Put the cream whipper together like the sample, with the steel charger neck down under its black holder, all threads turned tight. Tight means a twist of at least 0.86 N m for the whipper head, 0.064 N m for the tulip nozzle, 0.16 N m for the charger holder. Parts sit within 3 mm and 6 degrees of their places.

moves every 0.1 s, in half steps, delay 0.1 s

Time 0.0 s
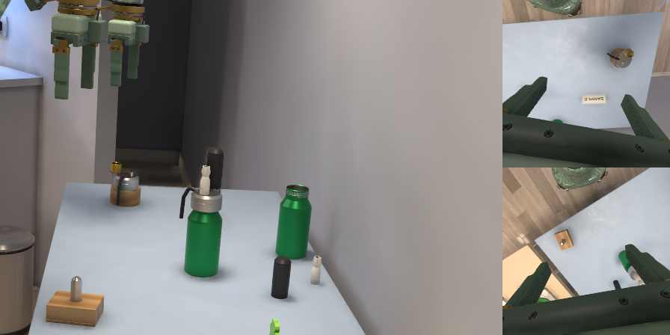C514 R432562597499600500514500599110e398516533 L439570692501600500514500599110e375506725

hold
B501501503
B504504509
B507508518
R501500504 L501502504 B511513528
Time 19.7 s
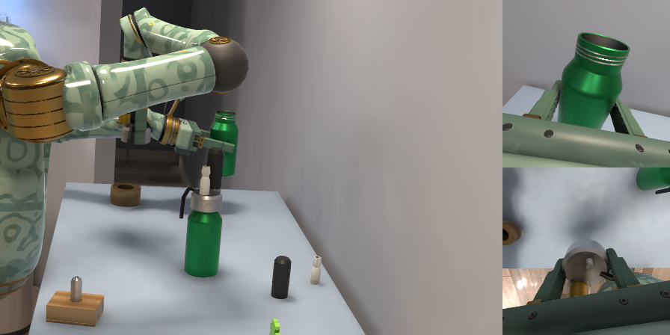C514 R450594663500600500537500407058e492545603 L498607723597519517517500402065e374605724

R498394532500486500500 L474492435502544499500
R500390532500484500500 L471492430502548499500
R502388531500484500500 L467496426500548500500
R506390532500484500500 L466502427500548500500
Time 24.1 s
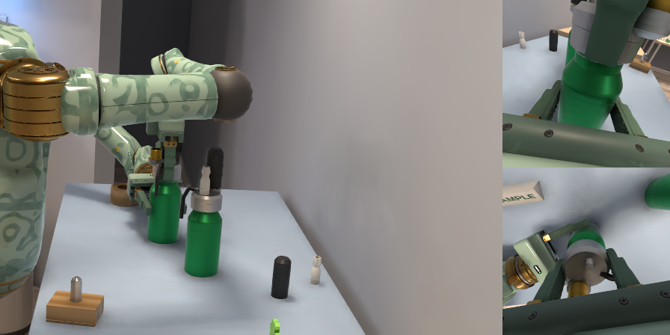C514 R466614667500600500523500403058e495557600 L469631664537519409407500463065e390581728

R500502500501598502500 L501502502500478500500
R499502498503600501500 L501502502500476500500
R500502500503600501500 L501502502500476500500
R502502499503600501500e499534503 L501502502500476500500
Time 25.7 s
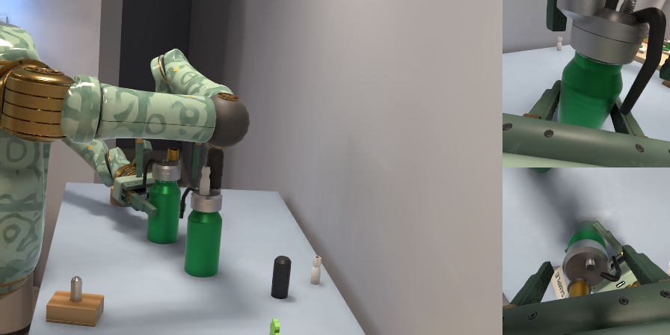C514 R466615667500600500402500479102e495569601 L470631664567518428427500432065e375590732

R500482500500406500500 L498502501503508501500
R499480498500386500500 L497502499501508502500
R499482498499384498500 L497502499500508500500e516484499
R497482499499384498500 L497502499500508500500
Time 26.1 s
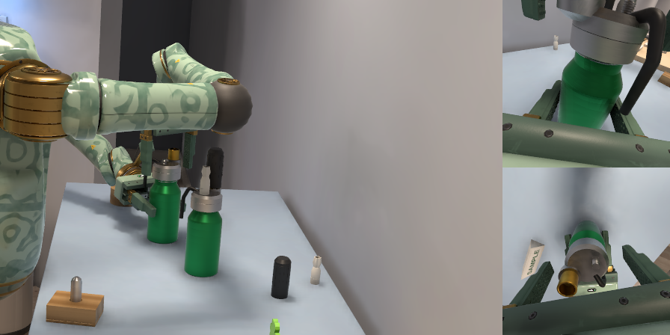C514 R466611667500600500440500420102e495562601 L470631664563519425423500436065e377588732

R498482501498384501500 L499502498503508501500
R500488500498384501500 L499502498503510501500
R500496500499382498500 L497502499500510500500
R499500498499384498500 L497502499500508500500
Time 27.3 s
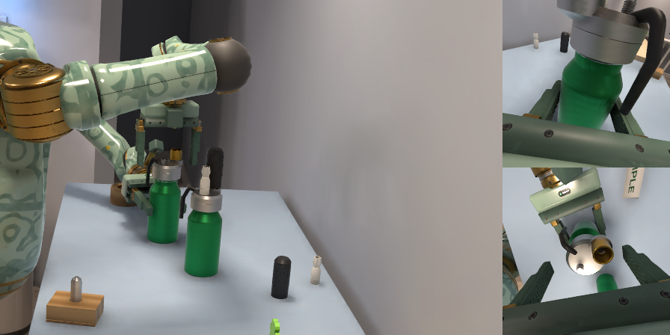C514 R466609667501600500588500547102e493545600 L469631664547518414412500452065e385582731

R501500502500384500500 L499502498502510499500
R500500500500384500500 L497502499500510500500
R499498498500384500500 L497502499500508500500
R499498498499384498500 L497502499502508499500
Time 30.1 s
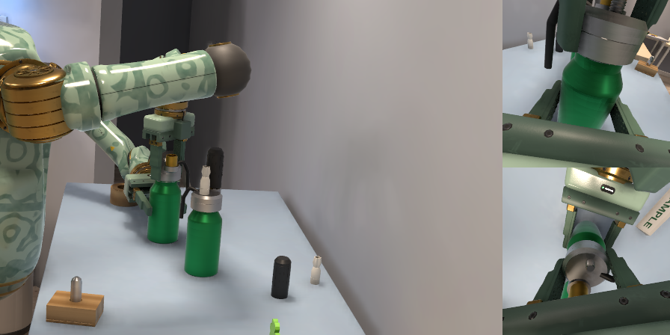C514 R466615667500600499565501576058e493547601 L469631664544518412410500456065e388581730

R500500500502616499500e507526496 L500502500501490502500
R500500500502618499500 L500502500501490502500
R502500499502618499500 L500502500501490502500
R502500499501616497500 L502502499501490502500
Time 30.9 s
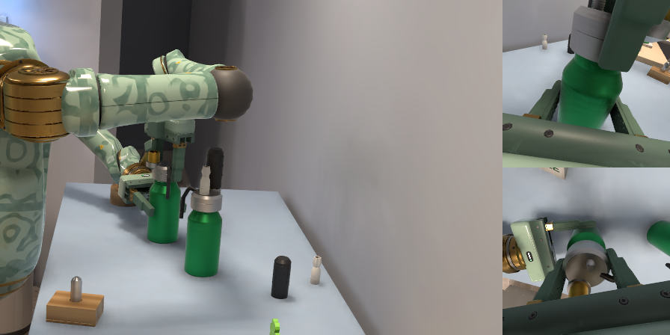C514 R466615667499600500559500419058e495557601 L469631664555519419417500444065e382584732

R501500497501616497500 L500502500501490502500
R499500498499618498500 L500502500500492500500
R500500500500618500500e498534501 L500502500500492500500
R500500500502618499500 L500502500501490502500
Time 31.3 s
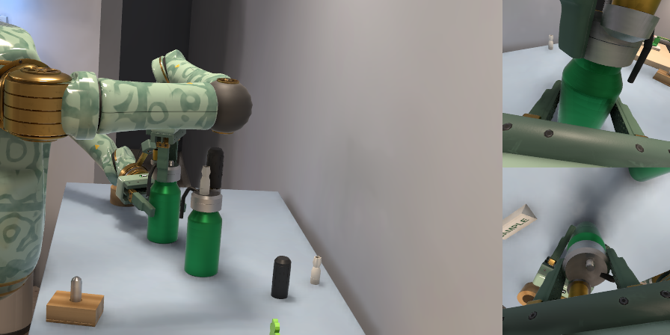C514 R466615667500600500474500403058e495562601 L470631664560518422421500439065e379586732

R499500498502618499500 L500502500500490500500
R500500500502616499500 L499502498500490500500
R502500499500608500500 L500502500501490502500
R502500499502566499500
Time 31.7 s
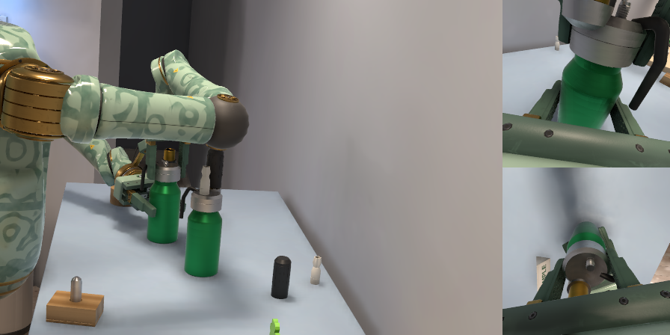C514 R466615667500600500408500460058e494569601 L470631665566519427426500433065e376588732

R502500499502522499500 L499502498
hold
hold
R500500500501500497540
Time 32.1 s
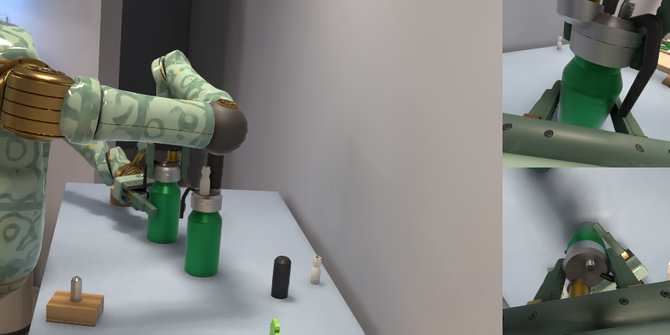C514 R466615667499600500402499478058e494572601 L470631665567519428427500432065e375589732

R500500500501500497540
R500500500500500500537
hold
hold
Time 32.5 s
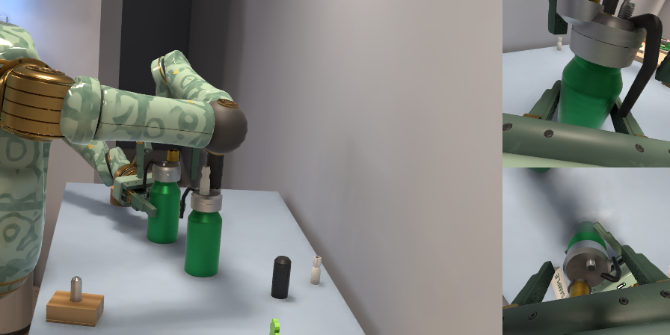C514 R466615667500600500402500479099e494572601 L470631665567518428427500432065e375589732

hold
R499498498502490499500
R499490498500450500500 L499502498503504501500
R500484500499406498500 L499502498502508499500
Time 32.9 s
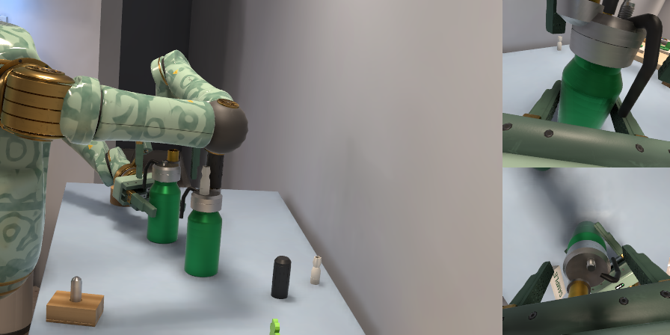C514 R466615667500600500404500470102e494572601 L470631665567519428426500432065e375589732

R500480500499386498500 L499502498500508500500
R499480498500384500500 L497502499500508500500
R500480500500384500500 L497502499500508500500
R500482500499382498500e500468500 L499502498502508499500
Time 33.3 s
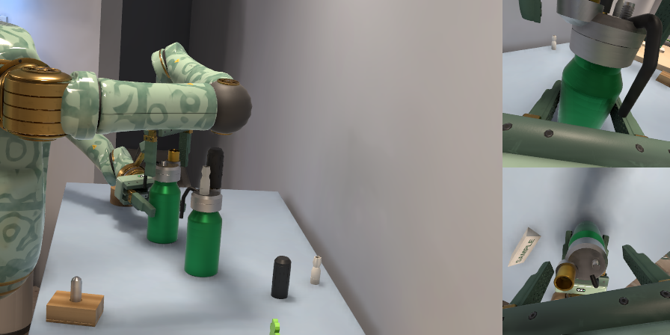C514 R466611667500600500460500409102e495563600 L470631664562518424422500437065e377587732

R498488501497384499500 L499502498503510501500
R498496501498384501500 L499502498503510501500
R500498500500384500500 L497502499500508500500
R499500498500384500500 L497502499500508500500
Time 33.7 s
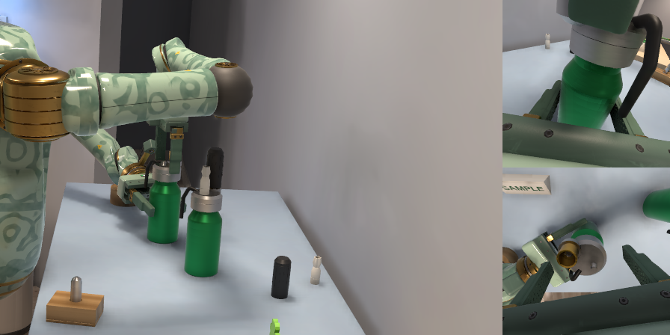C514 R466609667500600500546500411102e495556601 L469631664556519420418500442065e380585732

R499500498499384498500 L499502498500510500500
R500498500499382498500 L499502498502510499500
R500498500500384500500 L499502498502508499500e518488496
R500498500498384501500 L499502498502508499500
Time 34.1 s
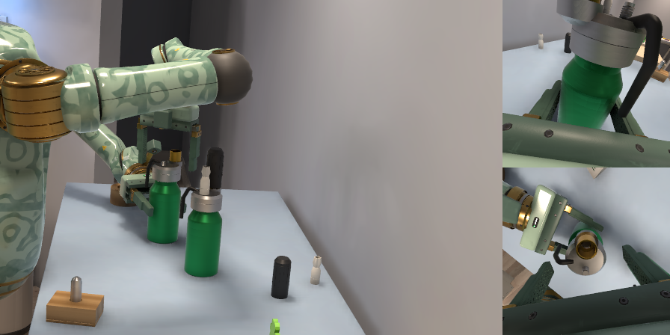C514 R466609667501600500598499482102e494550600 L469631664551518416414500448065e383583731

R500500500497384499500 L499502498502508499500
R500500500500384500500 L497502499502510499500
R500498500500384500500 L497502499502510499500
R499498498500384500500 L497502499502508499500
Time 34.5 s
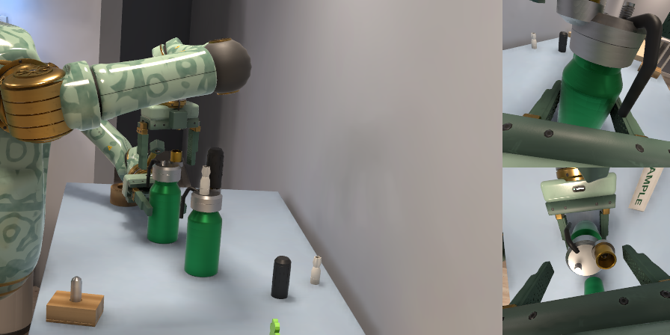C514 R466609667500600500576500565102e493545600 L469631664545519413411500454065e386581730

R498498501500384500500 L498502501502508499500
R500500500499384498500 L498502501502510499500
R500500500499384498500e496490501 L500502500502510499500
R500500500497384499500 L499502498502508499500
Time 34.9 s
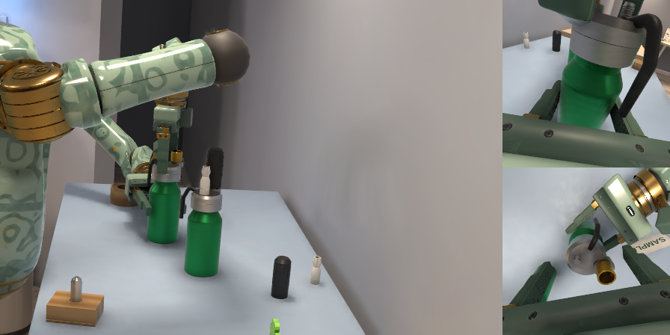C514 R466609667501600500496500600102e492542600 L469631664539519410408500460065e389581729

R499498498498384501500 L499502498502508499500
R499498498500384500500 L497502499500508500500
R500500500499384498500 L497502499500508500500
R500504500499392498500 L499502498502508499500
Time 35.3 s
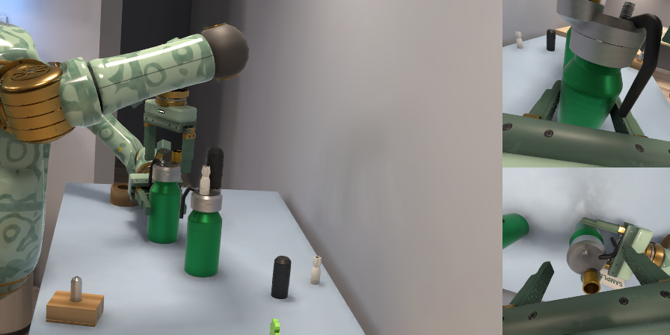C514 R466609667500600500419500559102e492539600 L468631664534519408406500466065e391580728

R498522501498432501500 L499502498502506499500
R499538498500476500460
R500528500500498500460
R500510500500502500460
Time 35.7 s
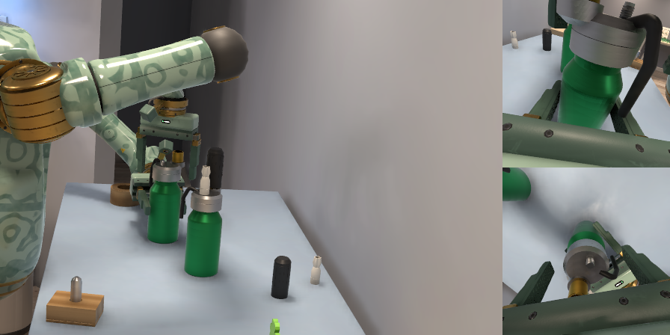C514 R466615667500600500402500521085e492541601 L468631664531519407405500469065e393580727

R499500498500500500460
R499498498500500500460
R499498498500502500490
R499498498500510500490
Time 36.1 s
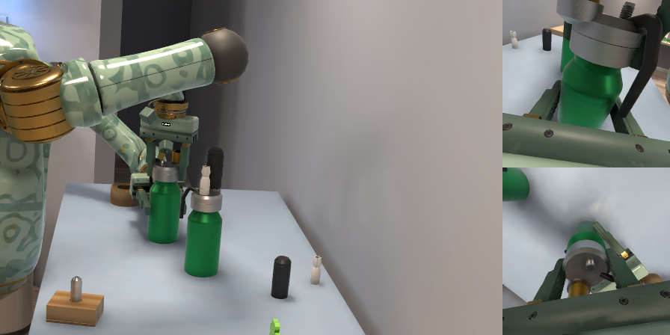C514 R466615667500600500402500521058e492542602 L468631664530519407405500469065e393580727

R499498498500550500490 L500502500500496500500
R500500500500594500500 L500502500500492500500
R500500500500612500500e506518498 L502502499500490500500
R499500498502616499500 L502502499502490499500
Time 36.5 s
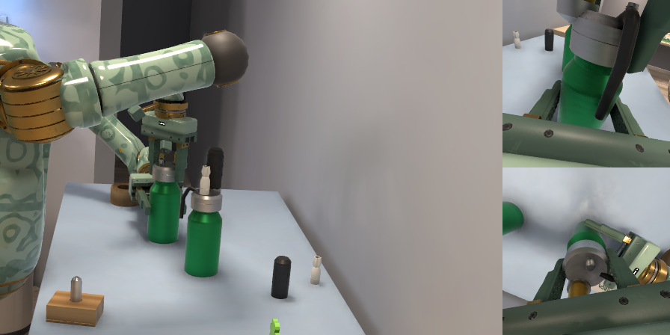C514 R466615667500600500424500565058e492542602 L468631664533519408406500466065e392580727

R499500498503616501500 L502502499502490499500
R500500500503616501500 L500502500500490500500
R500500500501618502500 L500502500500490500500
R500500500502618499500 L502502499500490500500
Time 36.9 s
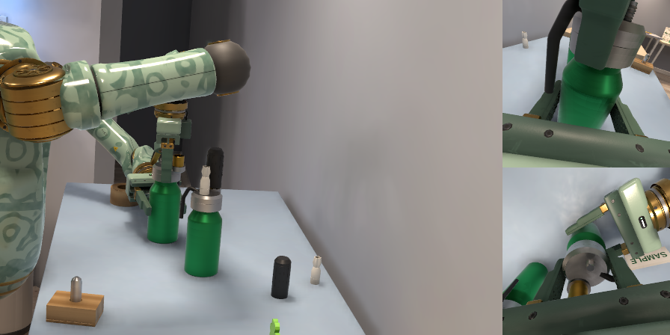C514 R466616667500600499503501600058e493546601 L469631664540519410408500460065e389581729

R500500500502616499500 L502502499500490500500
R502500499503618501500 L502502499500490500500
R502500499502618499500 L502502499500490500500
R500500500504618499500 L502502499500490500500
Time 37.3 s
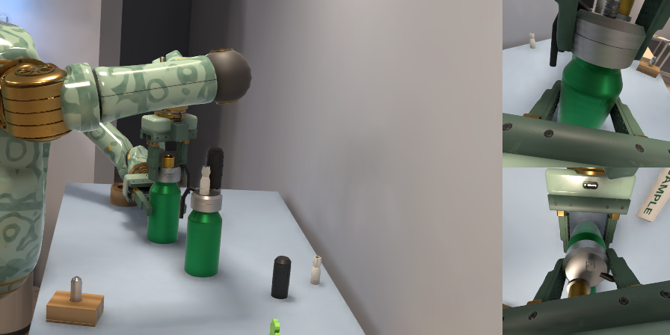C514 R466616667500600499580501559058e494550601 L469631664545519413411500454065e387582730

R500500500504618499500e505526496 L500502500500490500500
R500500500502616499500 L500502500501490502500
R502500499502616499500 L502502499501490502500
R502500499501616497500 L502502499500490500500
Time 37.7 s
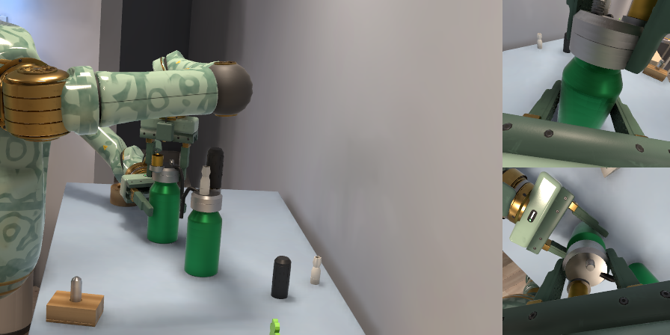C514 R466616667499600499597501474058e495555601 L469631664551519416415500448065e384583731

R500500500501618497500 L500502500500490500500
R500500500501618497500e501530502 L500502500500490500500
R502500499501616497500 L500502500501492502500
R502500499502616499500 L500502500501492502500
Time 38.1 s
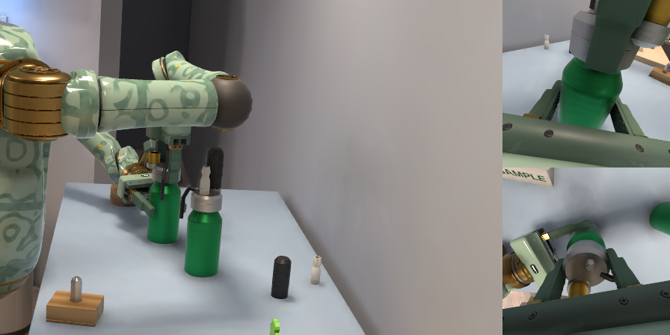C514 R466616667500600500539500408058e495561600 L469631664557519420418500442065e381584732

R499500498500616500500 L500502500500490500500
R499500498499616498500 L500502500500490500500
R500502500500618500500 L500502500500490500500
R500502500502618499500 L500502500501490502500
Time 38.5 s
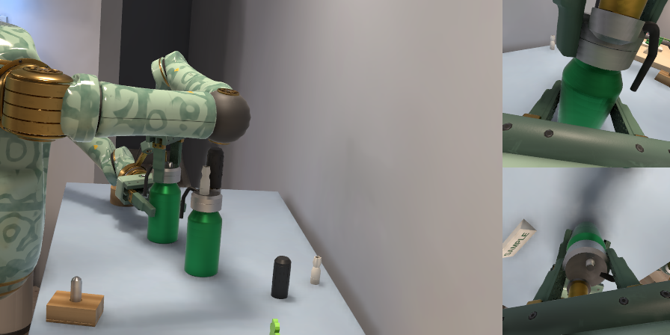C514 R466616667500600500453500412058e495567601 L470631664562519424422500437065e378586732

R499502498502616499500 L500502500502490499500
R502502499502608499500e492536502 L500502500500492500500
R502502499500566500500 L500502500500494500500
hold
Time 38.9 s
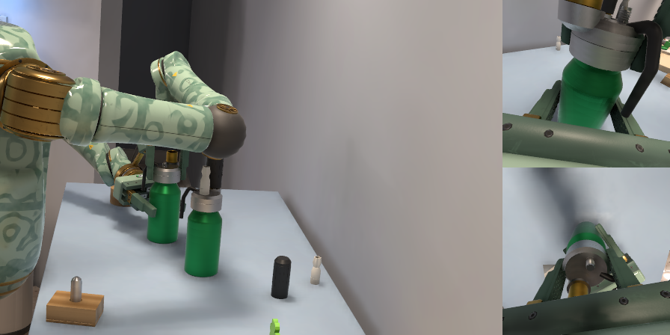C514 R466616667500600500403500474058e494574601 L470631665566518427426500433065e375589732

R502500499501504497500 L499502498
hold
hold
R502500499502498499540
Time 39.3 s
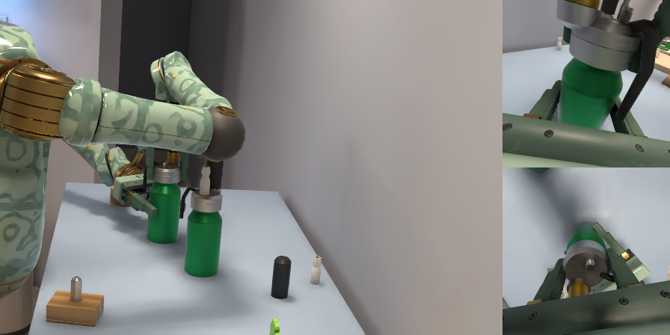C514 R466616667500600500402500479058e493575601 L470631665567518428427500432065e375589732

R502500499502498499540
R500500500499498498537
hold
R499498498500492500500
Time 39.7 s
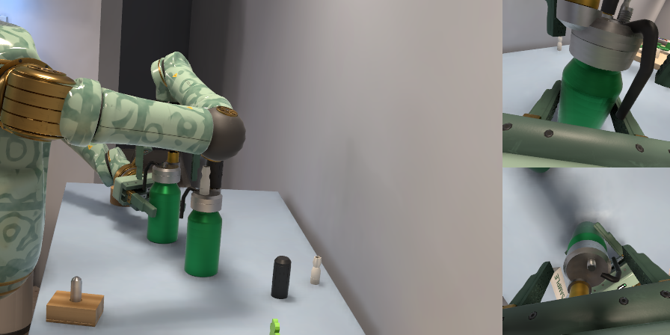C514 R466616667500600500402500479102e493575601 L470631665567518428427500432065e375589732

R499492498500452500500
R500484500500410500500
R500480500500394500500
R500480500500390500500
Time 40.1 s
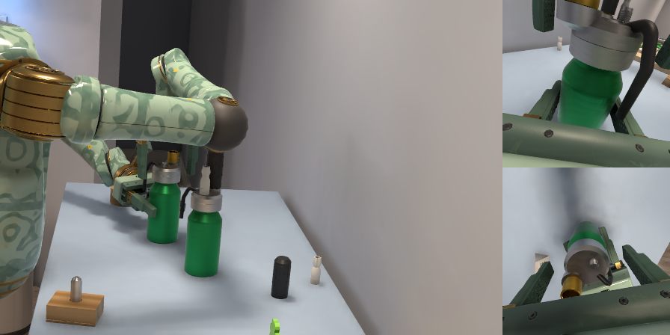C514 R466614667500600500416500445102e494571601 L470631665567518428427500432065e375589732

R499482498500390500500
R499482498499388498500
R500488500499390498500
R498496501500390500500e500478500
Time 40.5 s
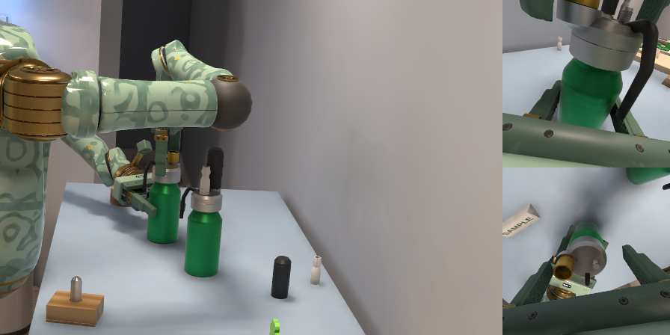C514 R466611667501600500486500401102e495561601 L470631665567518428427500432065e375589732

R500498500500390500500
R499498498500388500500
R499498498499390498500
R500500500499390498500
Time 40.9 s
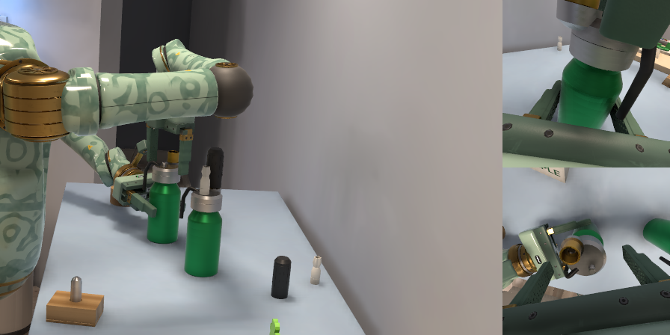C514 R466610667500600500573500432102e495556600 L470631665567518428427500432065e375589732

R500500500498388501500
R500498500498388501500
R500498500500390500500
R500500500500390500500e498490501
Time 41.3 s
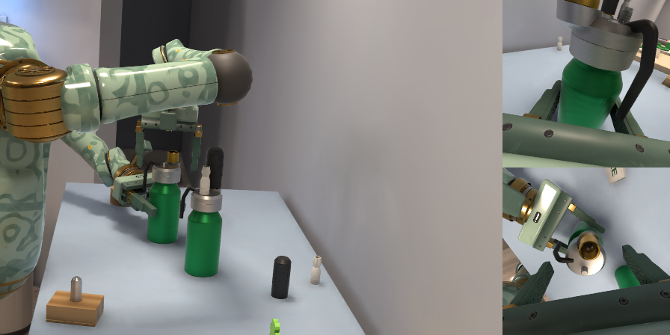C514 R466610667500600500599500511102e494550600 L470631665567518428427500432065e375589732

R499500498500390500500
R499500498499390498500
R499502498499390498500
R500506500500390500500
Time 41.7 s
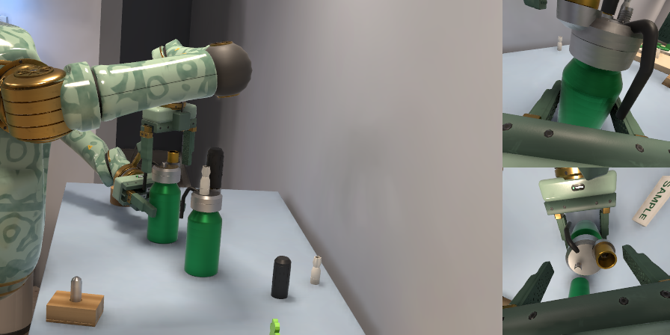C514 R466610667501600500557500582102e494547600 L470631665567518428427500432065e375589732

R500512500498388501500
R500516500497388499500
R500516500500390500500
R500516500500398500488
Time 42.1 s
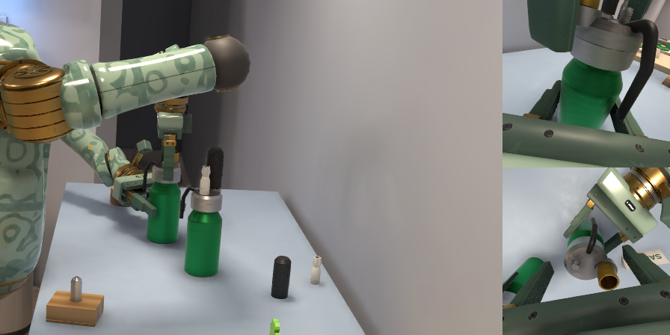C514 R466613667501600500475500597102e493544601 L470631665567518428427500432065e375589732

R499514498500436500500
R499508498500480500460
R500504500500498500460
R500502500500500500460
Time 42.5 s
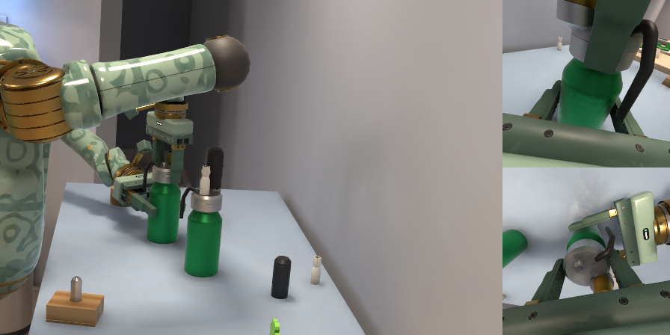C514 R466616667500600500440500580058e493544601 L470631665567518428427500432065e375589732

R500502500500500500490
R500502500500508500490
R500502500500548500490
R500502500500592500500
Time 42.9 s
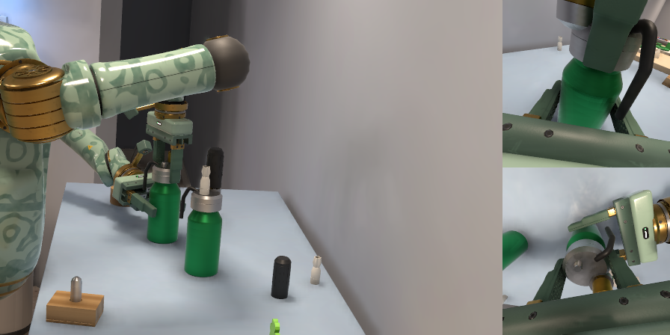C514 R466616667500600500446500584058e493544601 L470631665567518428427500432065e375589732

R500502500500610500500e506522498
R500502500503612501500
R500504500503612501500
R500504500503614501500
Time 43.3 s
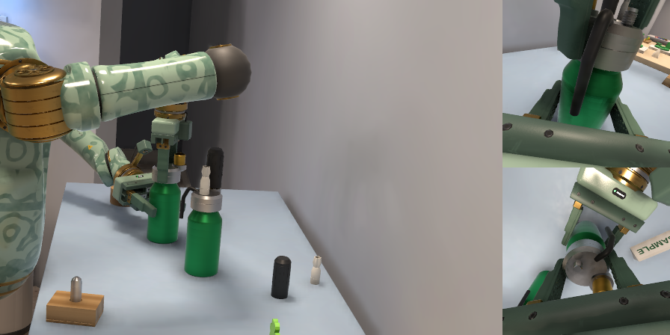C514 R466616667500600499524500597058e494548601 L470631665567518428427500432065e375589732

R500504500503614501500
R500504500503614501500
R500504500503614501500
R500504500502614499500
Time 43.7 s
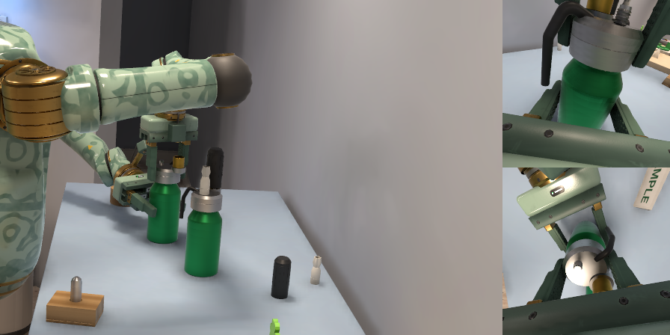C514 R466616667500600499584501555058e494552601 L470631665567518428427500432065e375589732

R500504500502614499500
R500506500502612499500
R503506501502612499500e503534497
R502506499502614499500
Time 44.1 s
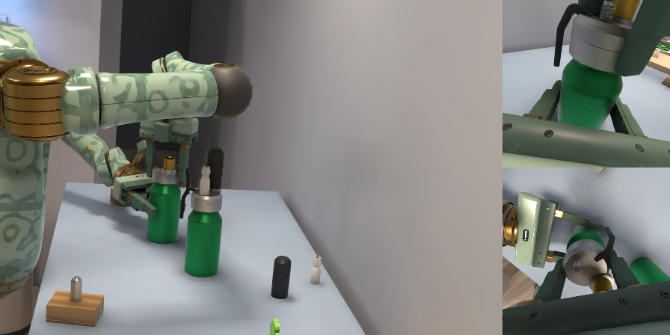C514 R466616667500600499596500473058e495556601 L470631665567518428427500432065e375589732

R502506499502614499500
R502506499502614499500
R502506499502616499500
R501506502500610500500
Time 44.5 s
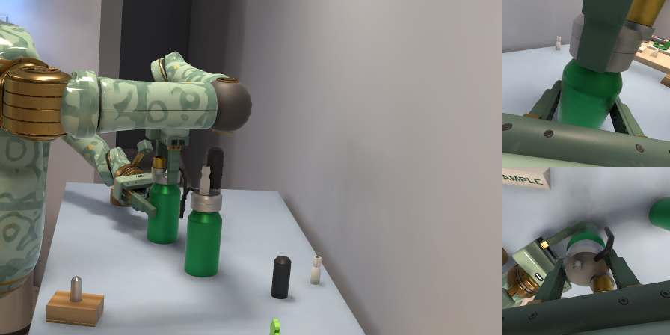C514 R466616667500600500536500407058e495562600 L470631664565518427425500433065e375589732

R501506502501574502500
hold
hold
hold
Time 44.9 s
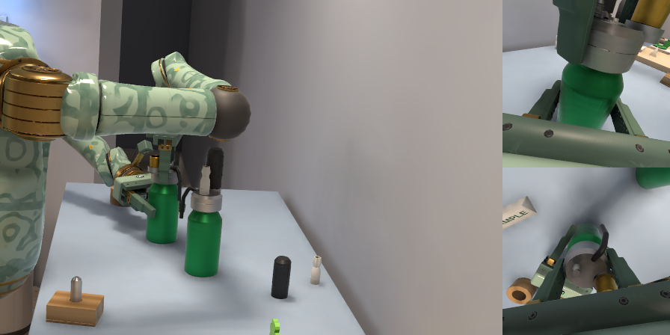C514 R466616667500600500497500400059e495565601 L470632664566519427426500433066e376588732

R502506499502508499523
hold
hold
hold
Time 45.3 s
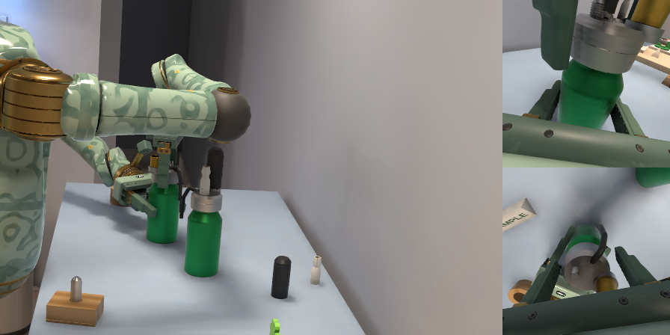C514 R466617667500600500494500400082e495566600 L470632664567519428427500432066e375589732

R498486501
R498466501
R500442500
R500422500
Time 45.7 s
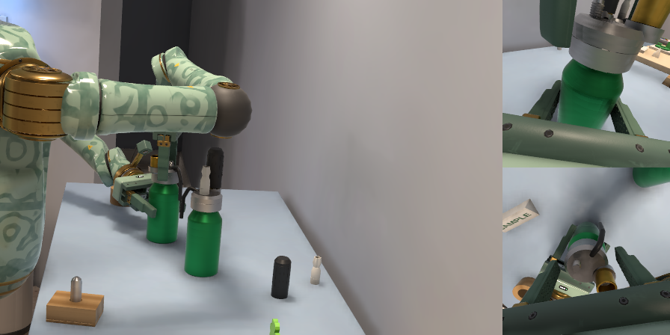C514 R466612667500600500493500400082e495564600 L470632664567519428427500432066e375589732

R510426499498490501460
R530450501498474501460
R555480501500450500460 L500500500502504499500
R581506497499426503486e510490478 L499500498502512499500
